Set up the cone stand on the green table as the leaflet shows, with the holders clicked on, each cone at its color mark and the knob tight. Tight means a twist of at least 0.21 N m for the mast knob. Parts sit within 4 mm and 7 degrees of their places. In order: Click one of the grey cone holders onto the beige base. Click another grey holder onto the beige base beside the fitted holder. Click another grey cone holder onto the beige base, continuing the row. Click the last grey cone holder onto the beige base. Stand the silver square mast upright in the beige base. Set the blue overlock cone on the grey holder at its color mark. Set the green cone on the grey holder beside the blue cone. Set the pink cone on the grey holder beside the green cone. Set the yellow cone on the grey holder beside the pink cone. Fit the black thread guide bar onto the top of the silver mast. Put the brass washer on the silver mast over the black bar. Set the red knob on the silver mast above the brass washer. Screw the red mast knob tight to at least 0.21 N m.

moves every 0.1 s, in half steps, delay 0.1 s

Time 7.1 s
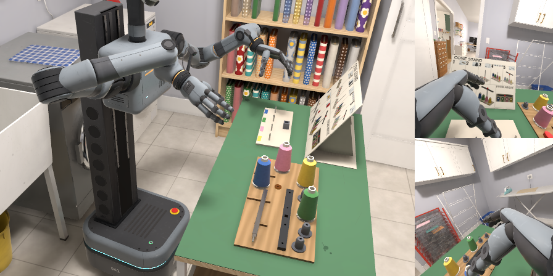C533 R522647528584555504513487402096t517487622i529606624m506607625r482607621e402626509 L581666639511568428401516499096t517513622i529394624m506393625r482393621e502690728

hold
R500496500 L500496500
R500488500e500488500 L500488500e500488500
R500476500e500474500 L500476500e498476499
R500464500e500462500 L500464500e498464499
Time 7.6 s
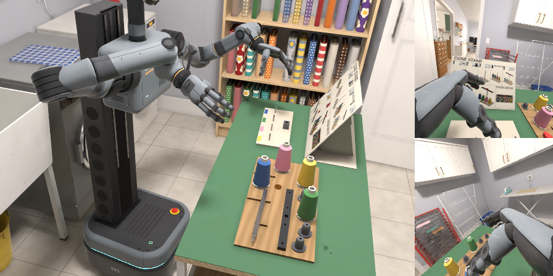C533 R522645528584555504513487402096t517487622i529606624m506607625r482607621e402625509 L581664639511568428401516499096t517513622i529394624m506393625r482393621e503689728

R499454502e500458500 L500456500e502456501
R500446500e500458500 L500446500e506452502
R500452500e500460500 L500450500e504456501
R500460500e500460500 L500458500e500458500
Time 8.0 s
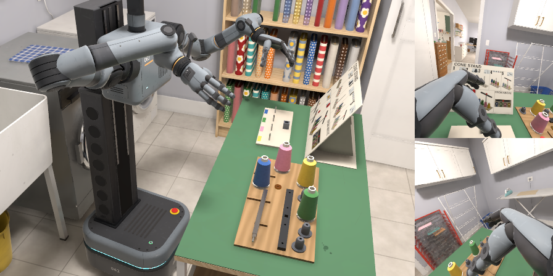C533 R522634528584554504513487402096t517487622i529606624m506607625r482607621e403616509 L581654639511568428401516499096t517513622i529394624m506393625r482393621e503680728

R500460500e500458500 L500462500e497460500
R500458500e499458502 L499460502e497458500
R498458499e499460502 L499458502e500458500
R498460499e500460500 L500460500e500460500
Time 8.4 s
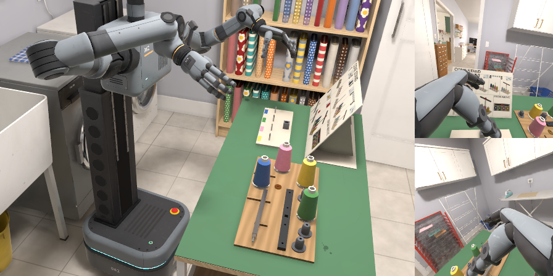C533 R522626528584555504513487402096t517487622i529606624m506607625r482607621e403607509 L581645639511568428401516499096t517513622i529394624m506393625r482393621e503671728

R500460500e500458500 L500460500e500460500
R500460500e500460500 L500460500e500460500
R500460500e500460500 L500460500e500460500
R500458500e500460500 L500458500e501458498
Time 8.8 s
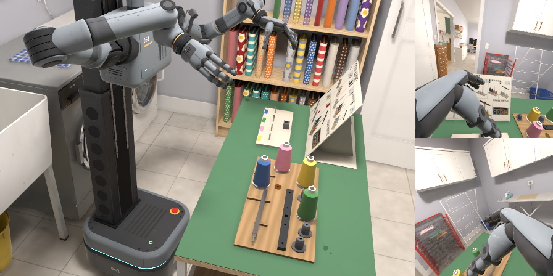C533 R522617528584555504513487402096t517487622i529606624m506607625r482607621e402598509 L581636639511568428401516499096t517513622i529394623m506393625r482393621e503662728

R500460500e500460500 L498458499e500460500
R500462500e500460500 L498460499e500460500
R500462500e500460500 L500462500e498462499
R500462500e500460500 L500464500e497462500
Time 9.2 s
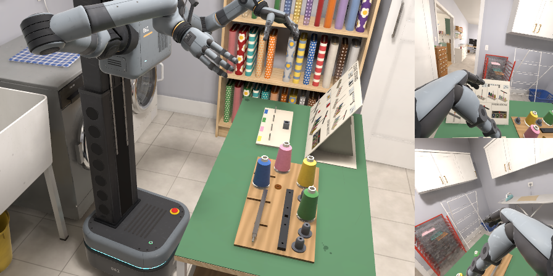C533 R522608528584555504513487402096t517487622i529606624m506607625r482607621e402590509 L581627639511568428401516499096t517513622i529394624m506393625r482393621e503653728

R500470500e500460500 L500470500e493466499
R499482502e500472500 L500482500e493476499
hold
hold
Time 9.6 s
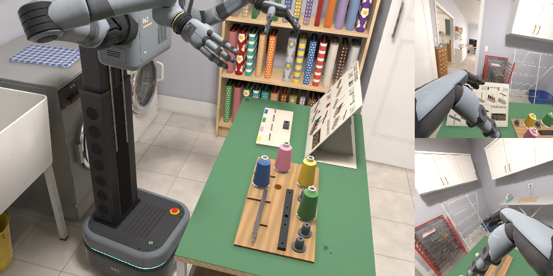C533 R522603528584555504513487402096t517487622i529606623m506607625r482607621e402582509 L581622639511568428401516499096t517513622i529394623m506393625r482393621e502646728

hold
hold
hold
B500500499
B500500493
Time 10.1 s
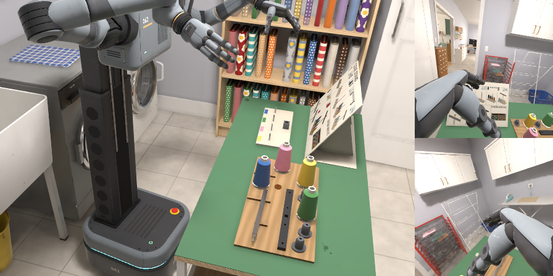C533 R522603528584555504513487402096t517487622i529606623m506607625r482607621e402582509 L581622639511568428401516499096t517513622i529394623m506393625r482393621e502646728

B500500483
B500500470
R498500496 L500498497 B500500460
L498498496 B500500451
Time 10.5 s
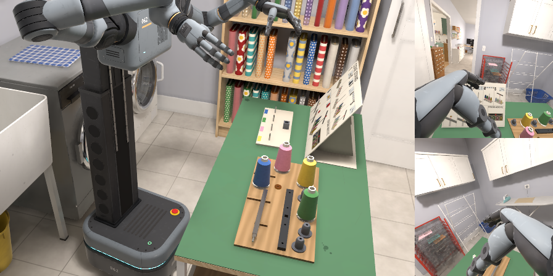C533 R518603524584555500508487401096t517487622i529606624m506607625r482607621e397582510 L582622633508568427401516504096t517513622i529394623m506393625r482393621e507646725

R497500498 B500500443
L500500497 B500500436
B500500430
R498500499 B500500425
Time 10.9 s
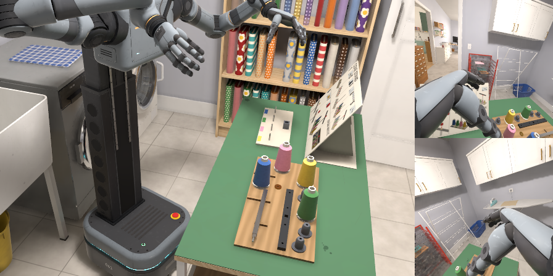C533 R499603511583555486492487401096t517487622i529606623m506607625r482607621e377582518 L580622608496568427403516520096t517513622i529394623m506393625r482393621e521646711

L498498499 B500500421
B500500420
B500500420
B500500421
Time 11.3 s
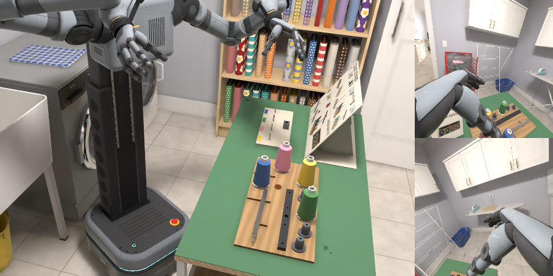C533 R469603499577555467469487406096t517487622i529606623m506607625r482607621e353582534 L571622574479568430410516542096t517513622i529394624m506393625r482393621e538646688

B500500423
B500500427
B500500434
B500500441
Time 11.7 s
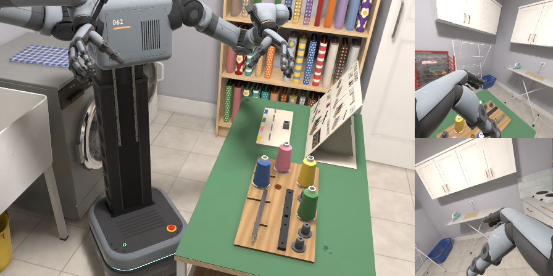C533 R438603494568555451448487415096t517487622i529606623m506607625r482607621e333582555 L554622544464568436422516561096t517513622i529394623m506393625r482393621e549646663

R502498501 L500500503 B500500449
B500500458
L503500502 B500500468
R503500500 B500500479
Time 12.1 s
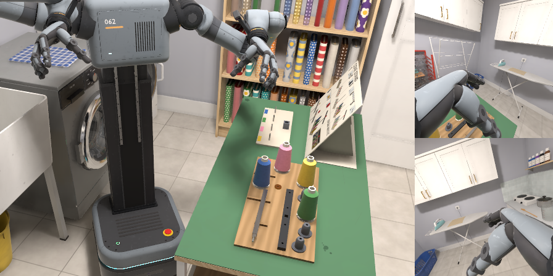C533 R417603495559555440436487425096t517487622i529606623m506607625r482607621e322582571 L539622526454568443433516573096t517513622i529394623m506393625r482393621e552646644

B500500489
R503500500 L503500502 B504500497
B515500501
B530500501
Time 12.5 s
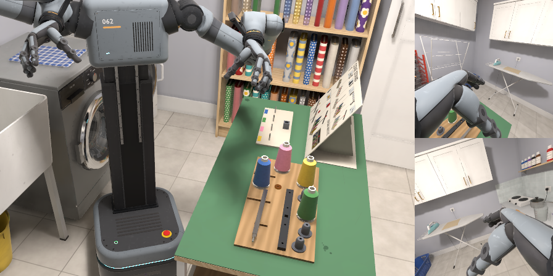C533 R411603496556554438432487427096t517487622i529606623m506607625r482607621e320582575 L535622522452568445436516575096t517513622i529394623m506393625r482393621e553646639

B544500501
B553500500
B557500500
B557500500
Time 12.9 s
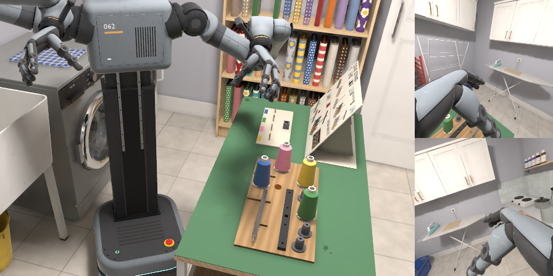C533 R416603479556554438433487427096t517487622i529606623m506607625r482607621e325582559 L540622505452568445436516575096t517513622i529394623m506393625r482393621e557646622

B552500500
B543500501
B531500500
B517500500
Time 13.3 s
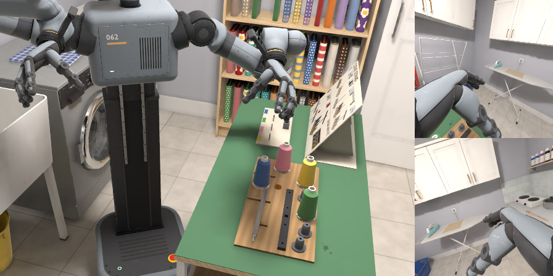C533 R423603456556555438433487427096t517487622i529606623m506607625r482607621e331582537 L546622483452568445436515575096t517513622i529394623m506393625r482393621e563646601

hold
hold
hold
hold
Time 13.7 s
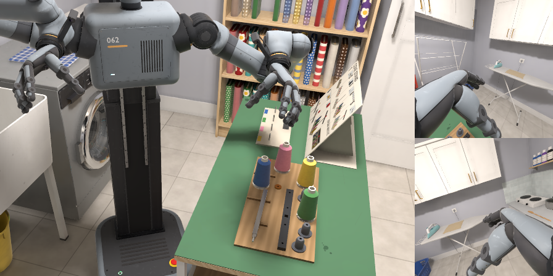C533 R424603453556555438433487427096t517487622i529606623m506607625r482607621e332582533 L547622479452568445436516575096t517513622i529394623m506393625r482393621e565646597

hold
hold
hold
hold
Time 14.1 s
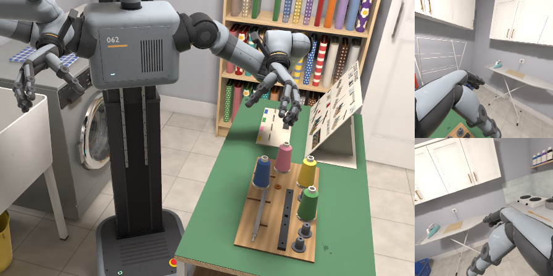C533 R424603453556555438433487427096t517487622i529606623m506607625r482607621e332582533 L547622479452568445436516575096t517513622i529394623m506393625r482393621e565646597

hold
Lr500502501
Lr502525501
Lr505554485
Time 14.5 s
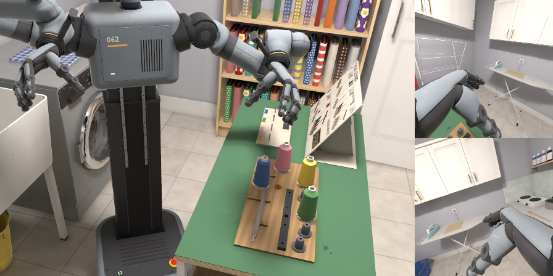C533 R424603453556555438433487427096t517487622i529606623m506607625r482607621e332582533 L547622480452568445436516575096t517513622i529394623m506393625r482393621e565646597

Lr504559459
Lr502538447
hold
hold
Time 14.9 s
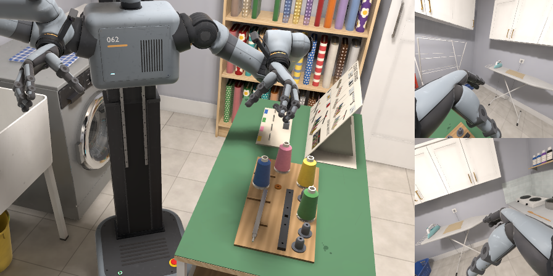C533 R424603453556555438433487427096t517487622i529606623m506607625r482607621e332582533 L547622479452568445436516575096t517513622i529394623m506393625r487459583e565646597

Lr500500496
hold
L497500498
L489504494502502501500
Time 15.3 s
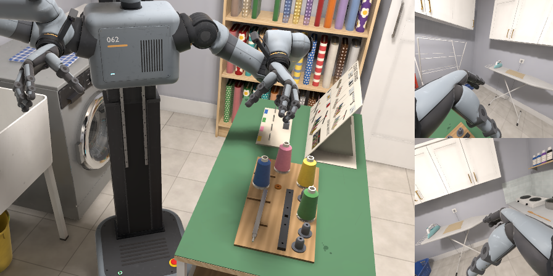C533 R424603453556555438433487427096t517487622i529606623m506607625r482607621e332582533 L547622479452568445436516575096t517513622i529394623m506393625r487460567e565646597

L480508489504504501500
L471512482506506502500
L463516476508508503500
L454518474509510502500
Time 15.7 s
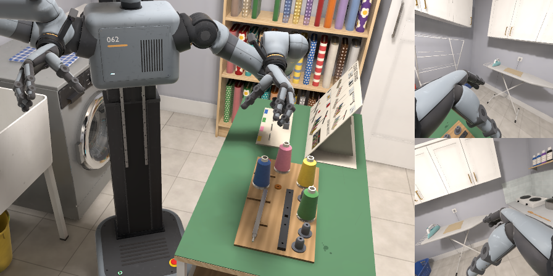C533 R424603453556555438433487427096t517487622i529606623m506607625r482607621e332582533 L543624477450569448438513577096t517513622i529394623m506393625r487460567e566645594

L449524475512510502500
L444530474514510501500e515474461
L443534472516510500500e518468458
L441540474517508498500e514466453
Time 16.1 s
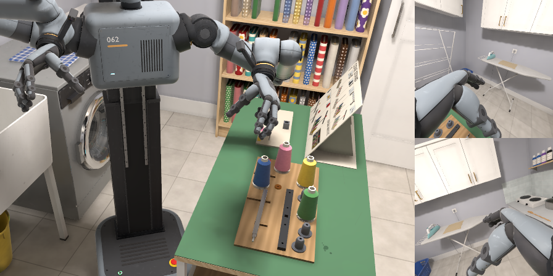C533 R424603453556555438433487427096t517487622i529606623m506607625r482607621e332582533 L532629472445573458444505583096t517513622i529394623m506393625r487460567e568641586

L445546476519506495500e514462453
L452552483522504492500e515456456
L462556487523502490500e514452457
L473560492523500490500e511448460
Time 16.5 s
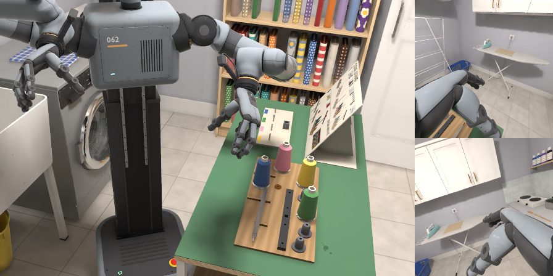C533 R424603453556555438432487427096t517487622i529606623m506607625r482607621e332582533 L520640467446580472448495585096t517513622i529394623m506393625r487460567e572633576

L489562494523496487500e509444463
L506562499522492485500e508444471
L523560503524488483500e507442475
L539558505522482482500e503440474
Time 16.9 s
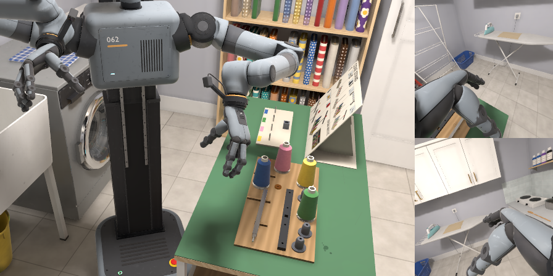C533 R424603453556555438433487427096t517487622i529606623m506607625r482607621e332582533 L518653466455588485444485582096t517513622i529394623m506393625r487460567e574621568

L554554509519480479500e504440485
L566548514517478478500e502442488
L575540518516476480500e501446493
L585532522513474480500e498448499
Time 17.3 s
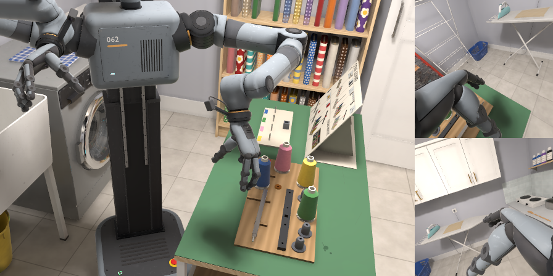C533 R424603453556555438433487427096t517487622i529606623m506607625r482607621e332582533 L529666468470595494431483570096t517513622i529394623m506393625r487460567e574608564

L588524524512472482500e499450504
L589518527509472482500e498456506
L587512528508474483500e498460512
L583510530507474485500e497466508
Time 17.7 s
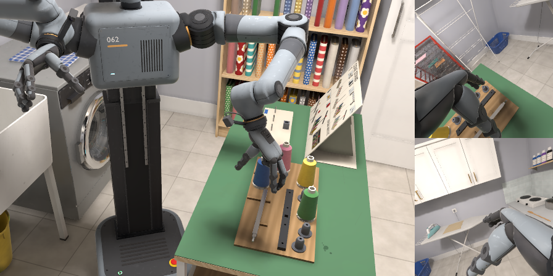C533 R424603453556555438433487427096t517487622i529606623m506607625r482607621e332582533 L549671473484599497416488552096t517513622i529394623m506393625r487460567e574598565

L578504531506474487500e497470510
L570502530504478488500e497474510
L560500527503482490500e498482512
L550498524502484491500e498484509
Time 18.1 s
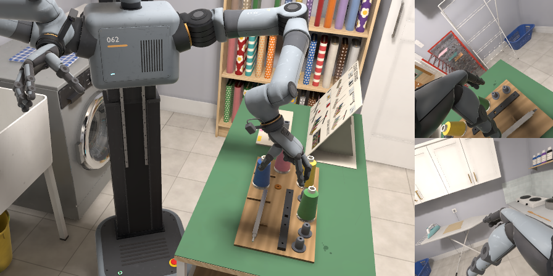C533 R424603453556555438433487427096t517487622i529606623m506607625r482607621e332582533 L566673480494600499407495535096t517513622i529394623m506393625r487460567e574591568

L539500521502486491500e498486506
L529500515502490494500e499492504
L518498509500494497500e499496504
L508500506
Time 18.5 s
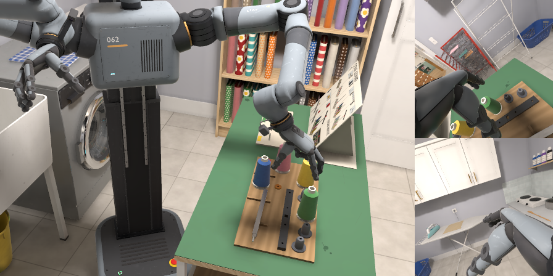C533 R424603453556555438433487427096t517487622i529606623m506607625r482607621e332582533 L576672485499600500403499526096t517513622i529394623m506393625r487460567e573588570

L502500501501500498500
hold
hold
L500502500t500499500
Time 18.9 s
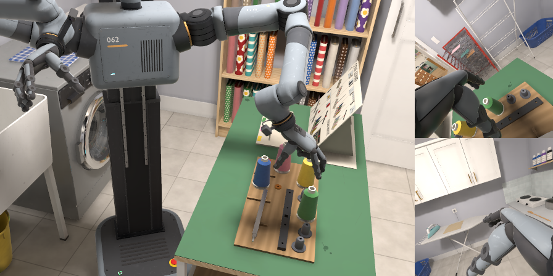C533 R424603453556555438433487427096t517487622i529606623m506607625r482607621e332582533 L577672485500600500403500525096t517513622i529394623m506393625r487460567e573588570

L506520492t500494502i499506501m500506500
L515542484t500489502i499511501m500512500
L525564471t500486502i499511501m500512500
L530582465500498500500t500489500i499512500m500512500
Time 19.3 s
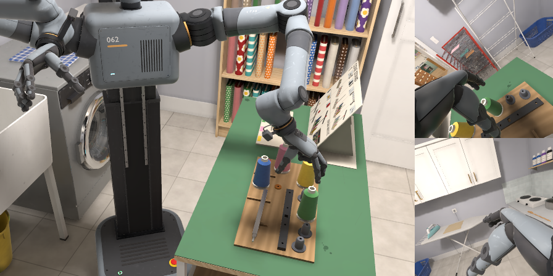C533 R424603453556554438433487427096t517487622i529606623m506607625r482607621e332582533 L578677484500600500403500525091t517507624i528401625m506399625r487460567e573590567

L531586464t500491499i499512500m500512500
L529580467t500492499i499511500m500512500
L523560475500500497500t500489500i499511500m500512500
L514538483t500488500i499510500m500511500
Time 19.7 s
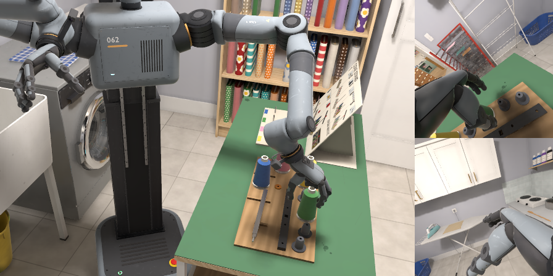C533 R424603453556555438433487427096t517487622i529606623m506607625r482607621e332582533 L585694476500600501403500524062t517493623i527416625m506415625r487460567e572599556

L507518491t500492500i500503500m500503500r500500499
L502508497t500501500i500502500m500501500
Lt500498500i500502500m500502500
Lt500493499i500505499m500505499
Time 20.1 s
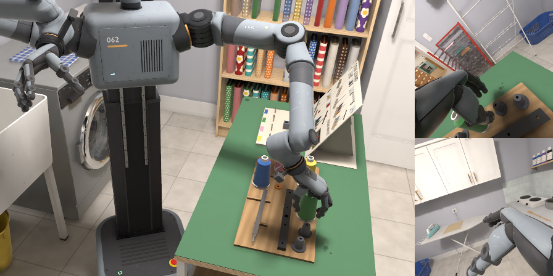C533 R424603453556555438433487427096t517487622i529606623m506607625r482607621e332582533 L587700473501600501403501524044t517484624i526423625m506423625r487460566e571602552

Lt501478496i499511498m500511497r500500498
Lt500499500i500501500m500501500r500500501
Li500496501m500497501r500500501
hold
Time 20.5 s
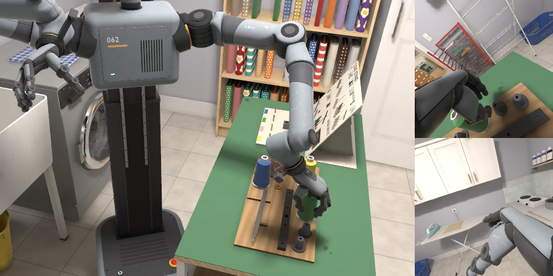C533 R424603453556555438433487427096t517487622i529606623m506607625r482607621e332582533 L587700473502600501403501524024t517471622i526431624m506431623r487460566e571602552

L500502500
L501520498
L501542498
L502554497499500502500
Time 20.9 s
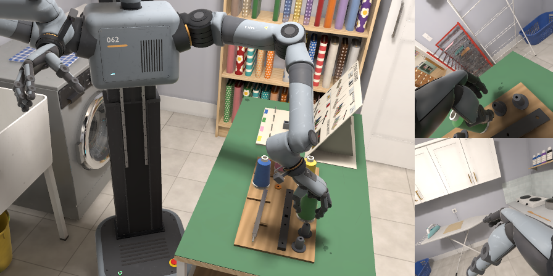C533 R424603453556555438433487427096t517487622i529606623m506607625r482607621e332582533 L587702473502600501403501524038t517480623i526426625m506426624r487460567e570603552

L502556497t500497500i500504500m500502500
L502546497t500491500i499509500m500508500
L500534500t500488500i499513500m500512500
L502516501t500489500i499507500m500512500
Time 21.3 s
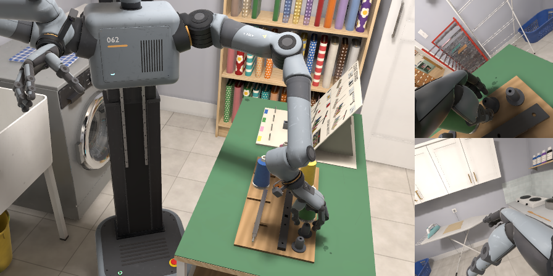C533 R424603453556555438433487427096t517487622i529606623m506607625r482607621e332582533 L588713472501600501403501524032t517477623i526429625m506429624r487460567e568610548

L502504501t500497500i499507499m500505500
Li500503499m500500499
Lt501492497i500506498m500503498r500500498
Lt501486496i499507498m500505498r500500497
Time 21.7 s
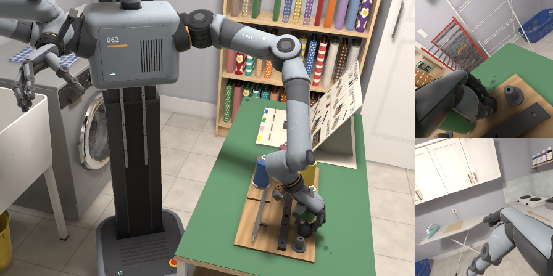C533 R424603453556555438433487427096t517487622i529606623m506607625r482607621e332582533 L588715473501600500403501524019t517472624i525437625m506437625r487460567e568611547

Lt502484495i499508497m500507497r500500497
L500496500i499509498r500500497
L500476500r500500497
L500448500r500500497
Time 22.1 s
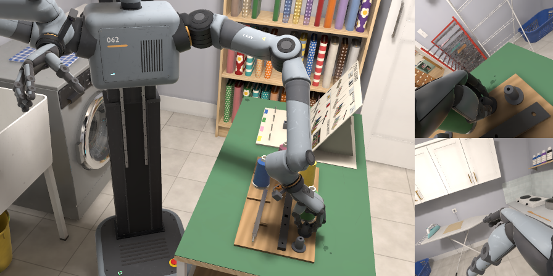C533 R424603453556555438433487427096t517487622i529606623m506607625r482607621e332582533 L588715473501600500403501524016t517470623i525438625m506437624r487460563e568611548

L500420500500498500500i499509497r500500497e511452519
L499402504
L498396516502494501500r500499497
L498400532502488501500
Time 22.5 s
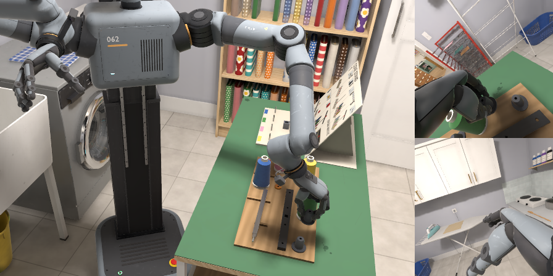C533 R424603453556555438433487427096t517487622i529606623m506607625r482607621e332581533 L588699473501600500403501523016t517470623i525438625m506437624r487460560e570602552

L496414556500482500500
L495434580501474498500r500499499
L493460599503468500500
L492482606502466501500
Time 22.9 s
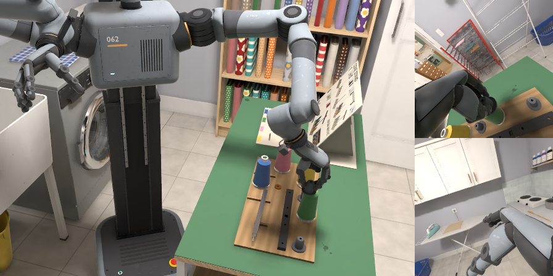C533 R424603453556555438433487427096t517487622i529606623m506607625r482607621e332581533 L587681484501600500401501510016t517470623i525438625m506437624r487459557e573592565

L491494611502466501500
L491500611503466500500
L491502611503464500500
L493502612502464501500
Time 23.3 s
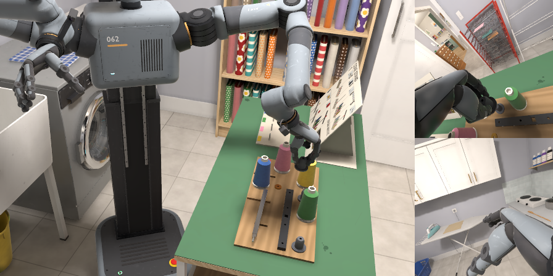C533 R424603453556555438433487427096t517487622i529606623m506607625r482607621e332581533 L585678508501600500401501485016t517470623i525438625m506437624r487458557e574588580

L493502612502464501500
L493500612502464501500
L490500612503466500500
L491502611503466500500e474488571
